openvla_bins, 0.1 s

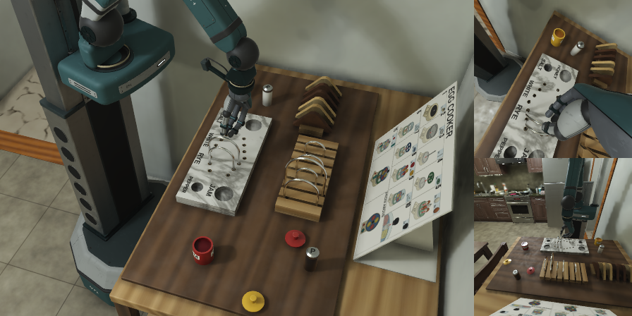R -28 -72 1327, -39 88 27, 46 -7 88, 9, tips 16 35 124, 21 59 125, 4 58 125. Base. Camera 1066, 0 -68 -73

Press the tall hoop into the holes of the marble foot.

126 128 126 127 119 116 5 128 128 128 128 127 128 128 127 128 128 128 128
